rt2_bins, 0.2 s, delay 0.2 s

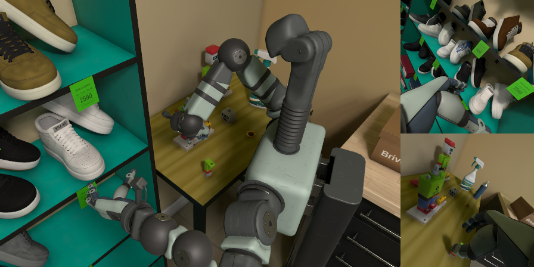R 382 -140 189, 23 -12 -96, -47 -88 0, 35, tips 13 16 105, 20 63 106, 5 63 105, -8 34 55. L 375 304 436, 55 -82 -12, -77 -56 30, 81, tips 13 10 103, 18 -89 104, 3 -89 105, -11 -90 102. Base. Camera 8 647 986, 31 -68 -66, -91 -42 1

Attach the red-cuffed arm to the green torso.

0 114 123 105 128 128 128 144 128 128 128 128 128 128 128 128 128 128 128 128 128 128 128 128 128 128 0 128 128 128 128 128 128 128 128 128 128 128 128 128 128 128
